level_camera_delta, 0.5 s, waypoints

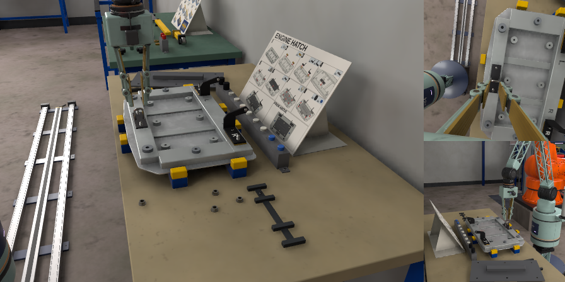R -222 415 1029, 1 100 0, 96 -1 29, 28. Camera 558, 0 48 88, 100 0 0

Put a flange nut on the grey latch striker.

R514463421499463501500
